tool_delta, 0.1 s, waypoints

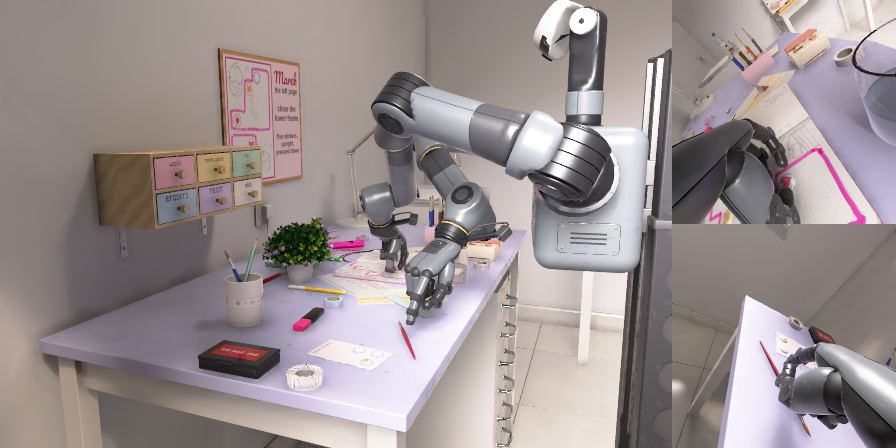R 166 339 979, -7 100 -5, -79 -9 -61, 0, tips 35 77 95, 30 110 121, 6 40 65, -13 38 59. L 143 366 1383, -1 100 0, -36 -1 -93, 12, tips 17 -26 108, 26 -66 109, 6 -44 75, -13 -40 66. Base. Camera 376, 0 17 98, 100 2 0

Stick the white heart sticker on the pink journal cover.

R500500500501500501500t500500500i500499500m500500500r500500500 L499500500500500506495t500497499i500504500m500500500r500500500 B500500500
